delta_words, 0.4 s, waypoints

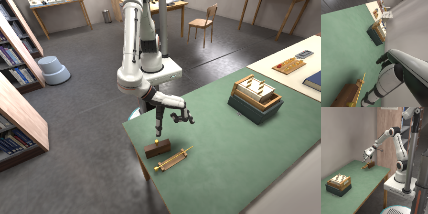R 35 540 421, 17 91 -38, 93 -3 36, 100, tips 21 -16 175, 21 148 176, 9 62 105, -14 57 94, -30 56 84. Base. Camera 1492, -4 70 71, 100 6 0

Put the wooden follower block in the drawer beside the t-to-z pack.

R left 74 down 17 near 31 tipnear 3 cw 1 tipright 1 open 1t500499500m500500500r500500500l500500500 B500500500
